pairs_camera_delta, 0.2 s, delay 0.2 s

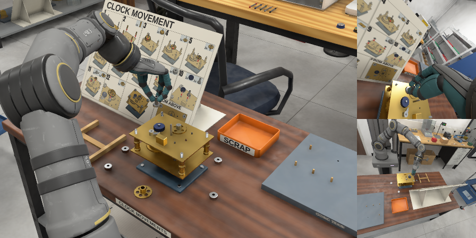R -53 -52 992, 7 81 58, 96 -22 18, 2, tips 13 32 104, 21 46 106, 6 47 105. Base. Camera 702, -1 -82 -57

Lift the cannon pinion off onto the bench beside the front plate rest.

position x=-38 y=+44 z=+101 rotation rx=+0.2 ry=-0.2 rz=+0.0 grip=-2 thumb thumb_x=+0 thumb_y=+3 thumb_z=-1 index index_x=-1 index_y=-2 index_z=-1 middle middle_x=+0 middle_y=-1 middle_z=+0 | base forward=+0 left=+0 turn_left=+0.0
